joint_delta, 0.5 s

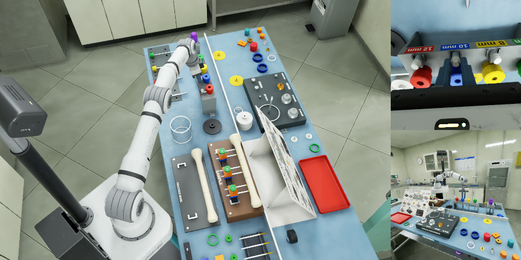R joints -30 70 36 -12 69 66, 755 351 148, 18 -11 -98, 53 85 0, 17. Torso joints 614. Base. Camera -59 -555 1466, 36 43 -82, 72 -70 -5

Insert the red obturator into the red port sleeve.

R500499503500498500505 B500500500
